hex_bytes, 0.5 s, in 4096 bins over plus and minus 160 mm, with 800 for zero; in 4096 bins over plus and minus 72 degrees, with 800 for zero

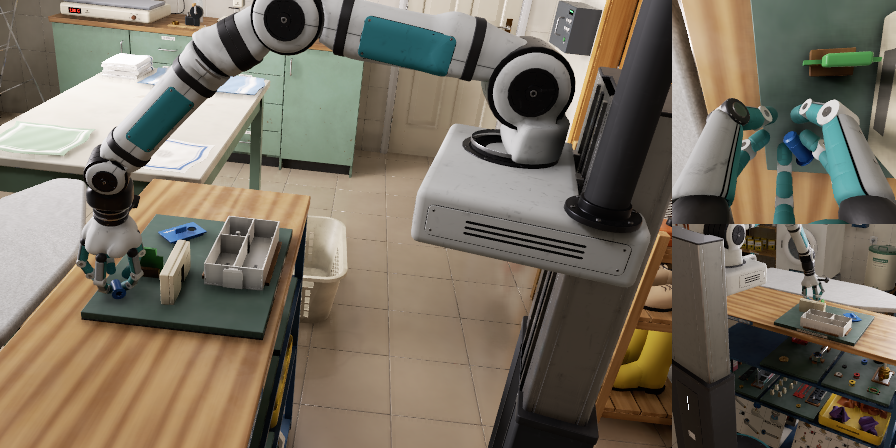R -373 653 990, -10 98 18, 48 21 -85, 36, tips 0 -25 147, 24 -8 147, 16 22 147, -15 22 147, -24 -8 147. Camera 1582, 4 45 89, 100 -9 0

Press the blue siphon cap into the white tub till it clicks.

8027FE73AA178047FDCBF8008008008008008007F27EE7FB7FD7F27FE800800800
